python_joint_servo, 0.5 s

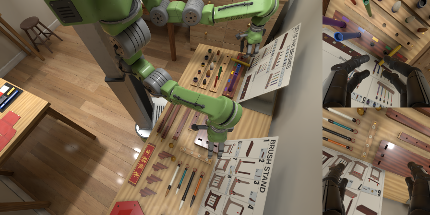R joints 40 -25 92 48 115 154 -15, 383 -446 178, 0 0 -100, 0 100 0, 126, tips 18 -74 147, 18 74 147, -18 74 147, -18 -74 147. L joints -15 23 59 23 48 -132 -18, 605 54 164, 0 0 -100, -15 99 0, 27, tips 18 22 147, 18 -22 146, -18 -22 146, -18 21 146. Torso joints 725. Base. Camera 279 -664 866, -16 47 -87, 99 7 -15
right.servo_j([0.690, -0.438, 1.609, 0.837, 2.006, 2.684, -0.254])
right.gripper.move(0.126)
right.move_thumb(0.018, -0.074, 0.147)
right.move_index(0.018, 0.074, 0.147)
right.move_middle(-0.018, 0.074, 0.147)
right.move_ring(-0.018, -0.074, 0.147)
left.servo_j([-0.268, 0.402, 1.027, 0.395, 0.838, -2.299, -0.311])
left.gripper.move(0.027)
left.move_thumb(0.018, 0.022, 0.147)
left.move_index(0.018, -0.022, 0.146)
left.move_middle(-0.018, -0.022, 0.146)
left.move_ring(-0.018, 0.021, 0.146)
torso.move(0.725)
base.move(0.000, 0.000, 0.000)

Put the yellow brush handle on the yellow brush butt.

left.servo_j([-0.205, 0.346, 1.173, 0.264, 0.798, -2.236, 0.291])
left.move_ring(-0.018, 0.021, 0.147)
